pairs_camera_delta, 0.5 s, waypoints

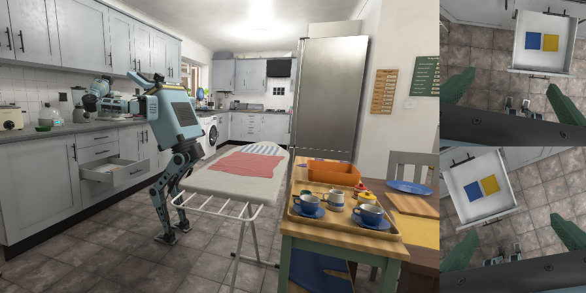R -713 -406 2267, -30 90 32, 45 -17 88, 110. L -930 -328 1849, -30 89 33, 46 -17 87, 110. Base. Camera 1207, 3 -98 -20

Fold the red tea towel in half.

R: position x=+1 y=-66 z=-14 rotation rx=-0.1 ry=+0.1 rz=-0.4 | L: position x=+1 y=-65 z=-13 rotation rx=-0.1 ry=+0.1 rz=-0.3
